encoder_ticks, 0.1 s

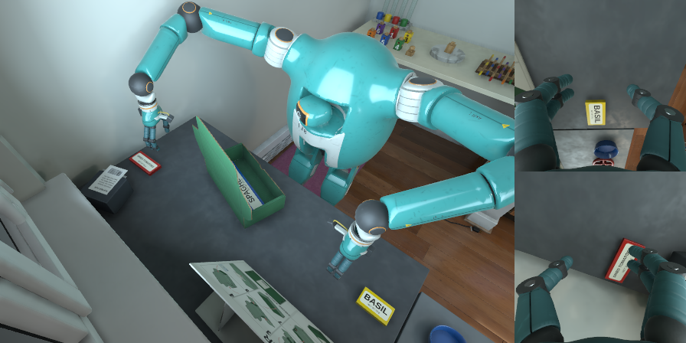R joints 96 90 -101 90 104 -70 -7, 457 -472 111, -2 -2 -100, 91 41 -3, 81, tips 0 -49 146, 12 48 147, -12 48 147. L joints 109 79 -113 113 98 -60 44, 426 296 93, 0 -1 -100, -99 11 0, 78, tips 0 48 145, 12 -47 147, -12 -47 146. Torso joints 468. Base. Camera 817 300 838, -50 -41 -77, -64 77 1
3145,3067,897,3077,3231,1255,1966,81,0,-49,146,12,48,147,-12,48,147,3288,2944,766,3332,3168,1363,2548,78,0,48,145,12,-47,147,-12,-47,146,468,0,0,2048

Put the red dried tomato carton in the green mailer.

3130,3012,897,2976,3257,1258,1999,81,0,-50,146,12,49,147,-12,49,147,3270,2998,753,3284,3182,1367,2451,78,0,48,145,12,-47,147,-12,-48,146,468,0,0,2048
